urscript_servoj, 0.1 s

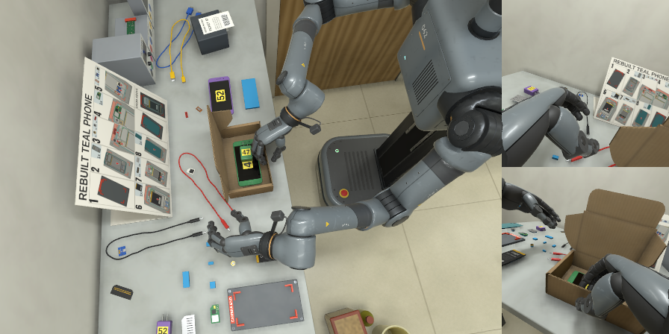R joints 62 29 -58 97 -146 62 -101, 544 159 910, 7 43 -90, 98 12 14, 16, tips 17 30 123, 25 62 125, 6 62 124, -14 61 121. L joints 22 23 19 100 44 -68 43, 677 356 984, 42 -70 -57, -87 -49 -4, 48, tips 17 -15 124, 26 -78 125, 6 -79 125, -15 -79 121. Torso joints 604. Base. Camera 584 503 1792, 2 -34 -94, -100 6 -4
servoj([1.0826, 0.5030, -1.0162, 1.6925, -2.5507, 1.0764, -1.7653]) # right
rq_move(213) # right
set_thumb([0.017, 0.030, 0.123]) # right
set_index([0.025, 0.062, 0.125]) # right
set_middle([0.006, 0.062, 0.124]) # right
set_ring([-0.014, 0.061, 0.121]) # right
servoj([0.3833, 0.3960, 0.3387, 1.7500, 0.7610, -1.1892, 0.7424]) # left
rq_move(129) # left
set_thumb([0.017, -0.015, 0.124]) # left
set_index([0.026, -0.078, 0.125]) # left
set_middle([0.006, -0.079, 0.125]) # left
set_ring([-0.015, -0.079, 0.121]) # left
set_torso([0.604])
set_base([0.000, 0.000, 0.0000])

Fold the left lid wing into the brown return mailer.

servoj([1.0831, 0.5034, -1.0156, 1.6944, -2.5508, 1.0778, -1.7641]) # right
rq_move(234) # right
set_thumb([0.017, 0.034, 0.123]) # right
set_index([0.025, 0.057, 0.125]) # right
set_middle([0.006, 0.058, 0.124]) # right
set_ring([-0.014, 0.056, 0.121]) # right
servoj([0.4437, 0.3757, 0.3215, 1.6633, 0.7157, -1.1286, 0.7806]) # left
set_index([0.027, -0.078, 0.125]) # left
set_ring([-0.016, -0.080, 0.121]) # left
